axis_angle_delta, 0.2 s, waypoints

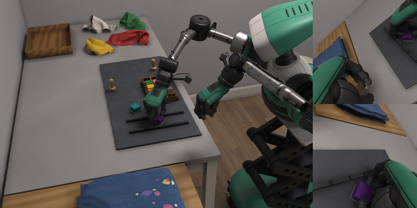R 604 -81 825, 1 0 -100, 74 67 1, 16, tips 17 25 106, 17 67 108, 6 44 71, -10 40 63, -21 39 56. L 463 94 942, -2 0 -100, -100 0 2, 15, tips 15 -32 125, 24 -62 126, 6 -62 125, -10 -40 66, -21 -39 59. Base. Camera 860 1093 1721, -17 -81 -56, -97 24 -4

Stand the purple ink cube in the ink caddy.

right position: 0.0 0.0 0.0; gripper: 0.1; thumb: 0.0 0.6 -0.1; index: 0.1 -0.7 -0.2; middle: 0.0 0.0 -0.2; ring: 0.0 0.0 -0.2; little: 0.1 0.0 -0.1
left position: 0.0 0.0 0.0; gripper: 1.6; thumb: 0.0 0.0 0.0; index: 0.0 0.0 0.0; middle: 0.0 0.0 0.0; ring: -0.1 0.0 0.0; little: 0.0 0.0 0.0
base: 0.0 0.0 0.0
